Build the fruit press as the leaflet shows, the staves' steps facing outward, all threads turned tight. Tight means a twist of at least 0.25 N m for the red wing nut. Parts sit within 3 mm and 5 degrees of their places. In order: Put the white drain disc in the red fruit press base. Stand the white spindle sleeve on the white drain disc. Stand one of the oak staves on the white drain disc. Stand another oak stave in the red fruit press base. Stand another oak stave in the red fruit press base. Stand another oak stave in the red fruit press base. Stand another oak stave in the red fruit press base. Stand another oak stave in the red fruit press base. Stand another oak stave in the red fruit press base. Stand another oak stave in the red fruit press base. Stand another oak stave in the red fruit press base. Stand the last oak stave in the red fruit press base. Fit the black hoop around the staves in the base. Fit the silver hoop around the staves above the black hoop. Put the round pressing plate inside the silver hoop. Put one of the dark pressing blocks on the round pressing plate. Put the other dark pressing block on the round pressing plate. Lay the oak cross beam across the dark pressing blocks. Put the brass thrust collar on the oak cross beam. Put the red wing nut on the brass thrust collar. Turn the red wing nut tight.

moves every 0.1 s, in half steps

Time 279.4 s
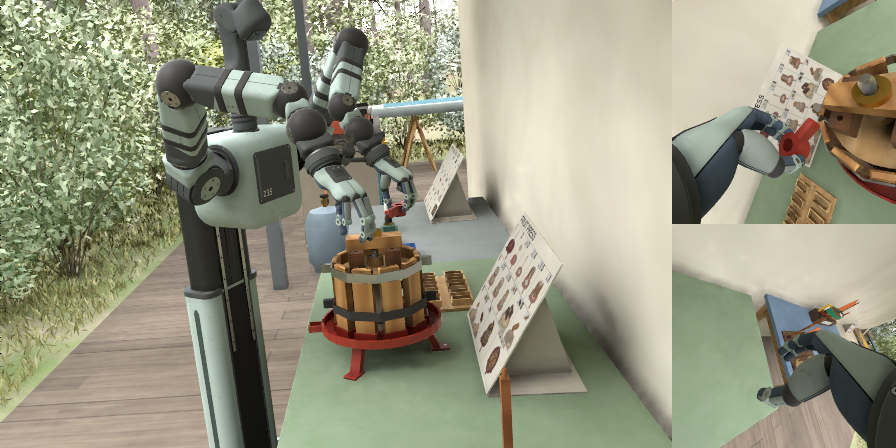C514 R503573534500600500557500418052t513506604i520572605m506572605r492534555e427504581 L526586644500600500417500555026t513481605i520442606m505443605r492464547e508494709

L435454411498522499500
L442462419500518500500
L454476436499512502500
L466492456499508502500t500480494
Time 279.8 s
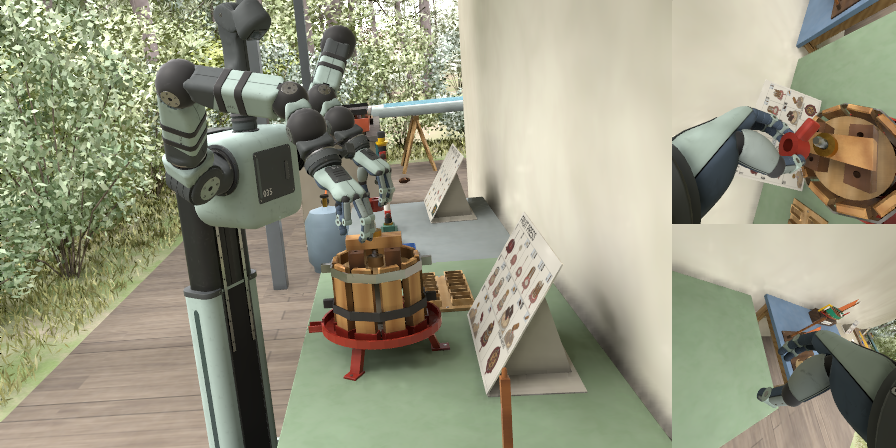C514 R503573534500600500557500418052t513506604i520572605m506572605r492534555e427504581 L514579626500600500425500566026t513481605i520442606m505443605r492464547e500492699

L481504479
L494508495498502499500
hold
L500500504
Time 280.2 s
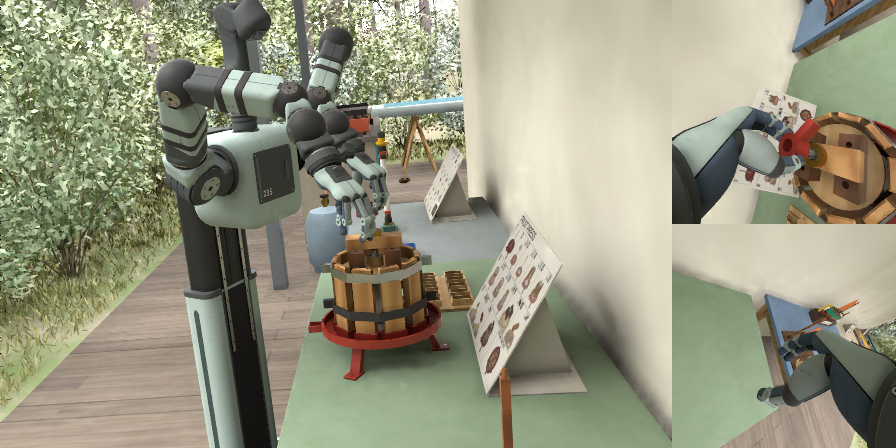C514 R503573534500600500557500418052t513506604i520572605m506572605r492534555e427504581 L512580622501600500426500567026t512481604i520442606m505443605r492464547e499493696

hold
hold
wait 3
L500498504
L501498507
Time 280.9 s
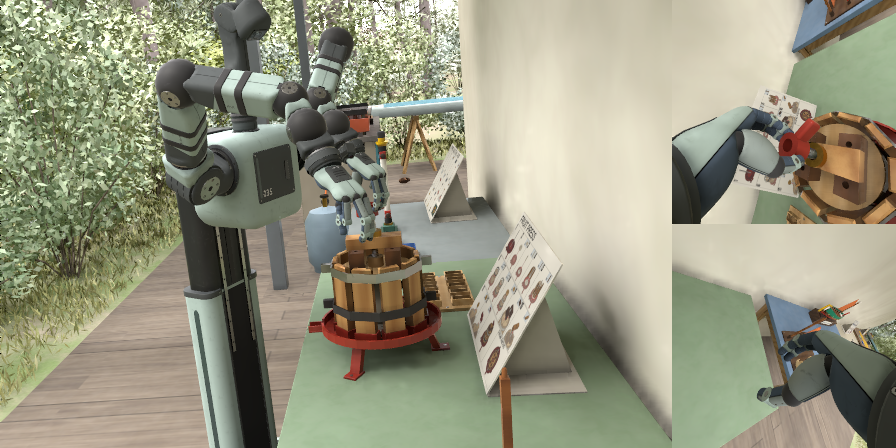C514 R503573534500600500557500418052t513506604i520572605m506572605r492534555e427504581 L512580622501600500426501567026t512481604i520442606m505443605r492464547e500493696

hold
L500498504
hold
hold
L498504504
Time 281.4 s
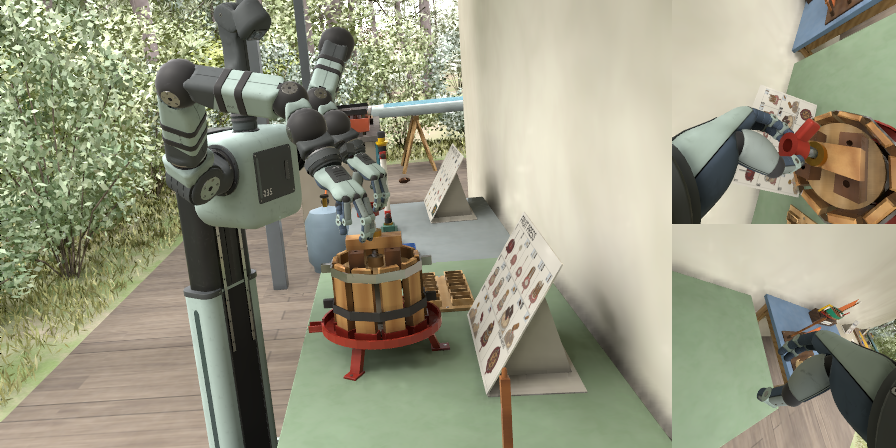C514 R503573534500600500557500418052t513506604i520572605m506572605r492534555e427504581 L512581623501600500426501567026t512481604i520442606m505443605r492464547e500493696

L500512504502500501500
L500514504
L501512503
L498514504
